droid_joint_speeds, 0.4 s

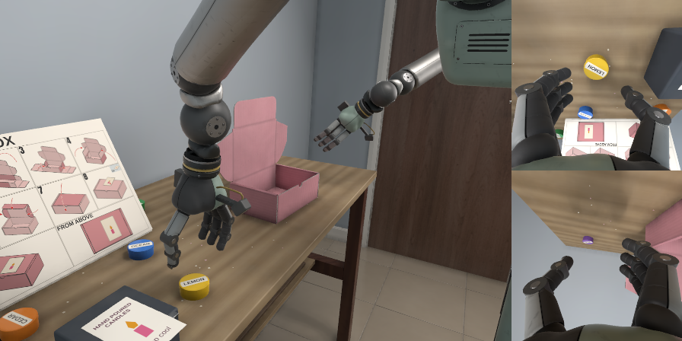R joints 56 67 -99 127 0 -56 -14, 519 -237 155, 74 6 -67, -25 95 -19, 73, tips 0 -46 145, 23 45 147, 0 44 147, -23 44 147. L joints 77 88 -108 111 -52 -15 22, 386 481 96, 16 0 -99, -5 100 -1, 75, tips 0 48 145, 23 -46 147, 0 -45 147, -23 -46 147. Torso joints 845. Base. Camera -56 865 423, 59 -75 -30, -78 -63 2

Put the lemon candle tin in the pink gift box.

[0.00, 0.00, 0.00, 0.00, 0.02, 0.00, -0.01, 0.41, 0.000, 0.000, 0.000, 0.000, 0.000, 0.000, 0.000, 0.000, 0.000, 0.000, 0.000, 0.000, -0.09, -0.28, -0.37, -0.28, 0.48, -0.04, -0.03, 0.40, 0.000, 0.000, 0.000, 0.000, 0.000, 0.000, 0.000, 0.000, 0.000, 0.000, 0.000, 0.000, 0.001, 0.000, 0.000, 0.000]
